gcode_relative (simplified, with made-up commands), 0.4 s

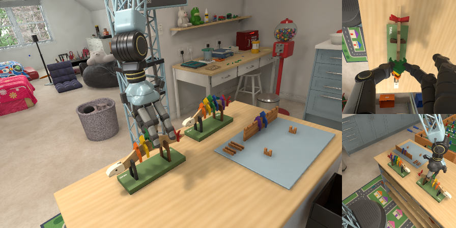R 643 -465 176, 7 0 -100, 100 -3 7, 17, tips 0 -21 175, 30 95 176, 0 19 178, -30 95 176. Camera 1201 -792 542, -71 55 -44, 65 75 -10

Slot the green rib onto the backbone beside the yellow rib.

G91 G1 X-0.6 Y0.5 Z-17.7 A0.0 B0.0 C0.0 S2.4
